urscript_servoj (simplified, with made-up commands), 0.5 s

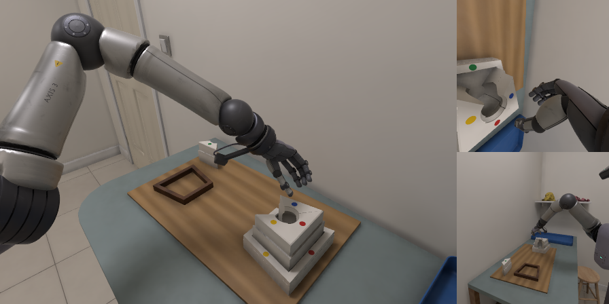R joints 134 -14 -49 110 -97 16 72, 448 -453 168, -24 -64 -73, 97 -9 -24, 48, tips 13 9 105, 18 69 105, 4 69 105, -10 70 102. Torso joints 721. Base. Camera -15 -583 531, 73 46 -50, 51 -86 -5
servoj([2.3429, -0.2387, -0.8630, 1.9152, -1.6921, 0.2866, 1.2500])
rq_move(103)
set_thumb([0.013, 0.009, 0.105])
set_index([0.018, 0.069, 0.105])
set_middle([0.004, 0.069, 0.105])
set_ring([-0.010, 0.070, 0.102])
set_torso([0.721])
set_base([0.000, 0.000, 0.0000])

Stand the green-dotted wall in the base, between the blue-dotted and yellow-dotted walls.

servoj([2.3405, -0.2743, -0.9139, 1.9058, -1.7753, 0.3462, 1.3428])
set_thumb([0.013, 0.008, 0.105])
set_index([0.018, 0.070, 0.105])
set_base([0.000, 0.000, -0.0001])
